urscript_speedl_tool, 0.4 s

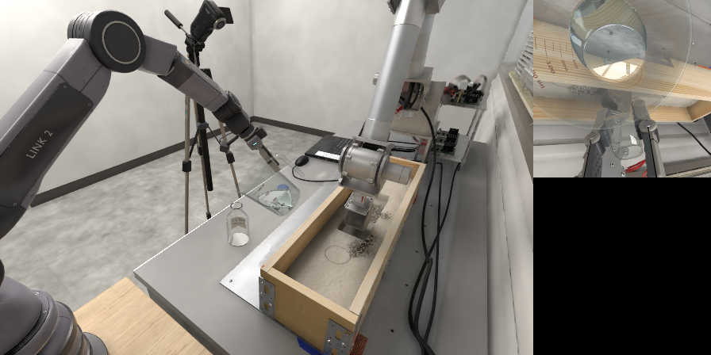R 21 319 649, 60 80 4, -5 -1 100, 20. Camera 593, 0 49 87, 100 0 0

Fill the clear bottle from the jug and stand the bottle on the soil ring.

speedl(in_tool([-0.002, 0.010, 0.018, -0.02, -0.05, -0.03]), a=5)
rq_move(253)
